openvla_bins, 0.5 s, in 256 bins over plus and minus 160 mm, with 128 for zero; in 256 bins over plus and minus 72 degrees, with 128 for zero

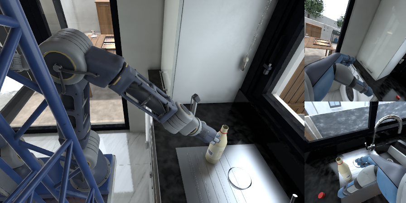R 209 105 656, 26 4 97, 79 57 -23, 81, tips 13 -10 103, 18 89 104, 3 90 105, -11 90 102. L -440 -197 866, 94 30 16, -8 66 -74, 81, tips 13 10 103, 18 -89 104, 3 -89 105, -11 -90 102. Camera 796, 2 -77 -64

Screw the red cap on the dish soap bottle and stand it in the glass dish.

167 158 167 141 107 107 255 128 128 128 128 128 128 128 128 128 128 128 128 128 128 128 128 128 128 255 128 128 128 128 128 128 128 128 128 128 128 128
